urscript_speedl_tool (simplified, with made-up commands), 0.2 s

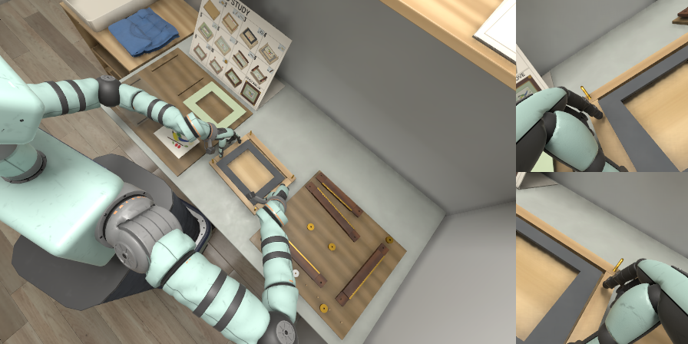R 124 828 234, -20 95 24, 75 -1 66, 54, tips 17 -5 103, 13 85 105, 6 36 62. L -31 829 407, 22 95 -23, -74 1 -68, 56, tips 13 10 103, 13 -80 106, 5 -36 63. Base. Camera 871, 8 93 35, 100 -8 0

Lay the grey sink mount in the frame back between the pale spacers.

right: speedl(in_tool([0.000, 0.000, 0.000, 0.00, 0.00, 0.00]), a=5)
right: rq_move(72)
right: set_thumb([-0.008, -0.011, 0.002])
right: set_index([0.000, 0.000, 0.000])
right: set_middle([0.000, 0.000, 0.000])
left: speedl(in_tool([0.000, 0.000, 0.000, 0.00, 0.00, 0.00]), a=5)
left: rq_move(70)
left: set_thumb([0.000, 0.000, 0.000])
left: set_index([0.000, -0.026, -0.005])
left: set_middle([0.000, 0.000, 0.000])
set_base([0.000, 0.000, 0.00])
